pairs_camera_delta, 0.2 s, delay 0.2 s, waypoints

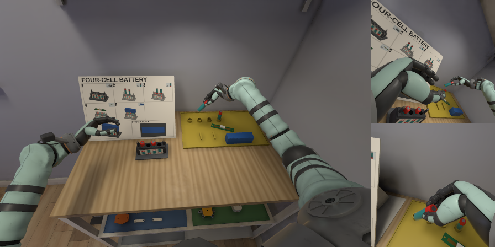R 96 -97 729, -64 55 53, 6 -65 76, 11, tips 12 27 104, 18 50 106, 3 51 105. L -235 8 517, 99 -5 9, 10 69 -71, 23, tips 13 -22 105, 18 -57 105, 4 -57 105. Base. Head -26 40. Camera 609, 3 -72 -69

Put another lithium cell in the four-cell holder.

R: position x=-41 y=+29 z=-46 rotation rx=+0.6 ry=-14.1 rz=+10.8 grip=-11 thumb thumb_x=+1 thumb_y=+10 thumb_z=-3 index index_x=-1 index_y=-7 index_z=-2 middle middle_x=+0 middle_y=-4 middle_z=-2 | L: position x=+81 y=-8 z=+44 rotation rx=+0.1 ry=-0.6 rz=+0.0 grip=-1 thumb thumb_x=+0 thumb_y=+0 thumb_z=+0 index index_x=+0 index_y=+0 index_z=+0 middle middle_x=+0 middle_y=+0 middle_z=+0 | head pan=+1.1 tilt=+0.1
